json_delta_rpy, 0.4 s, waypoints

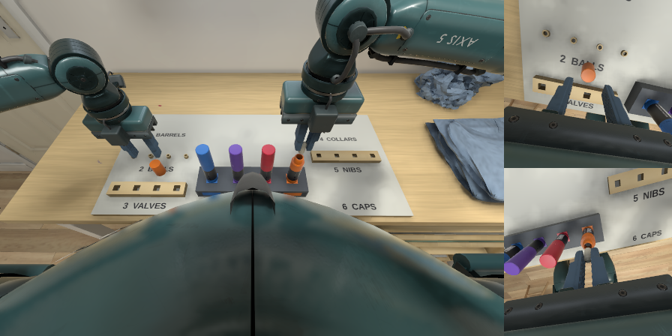R 345 -101 184, 0 0 -100, 0 -100 0, 11. L 383 259 106, 1 0 -100, 1 -100 0, 46. Base. Head 0 57. Camera 99 0 476, 54 0 -84, 0 -100 0

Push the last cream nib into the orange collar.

{"right": {"position": {"x": 0.1, "y": -0.2, "z": 0.1}, "rotation": {"roll": 0.3, "pitch": 0.1, "yaw": -0.5}, "grip": 0.00}, "left": {"position": {"x": 0.2, "y": 0.1, "z": -24.0}, "rotation": {"roll": -0.3, "pitch": -0.1, "yaw": 0.0}}}
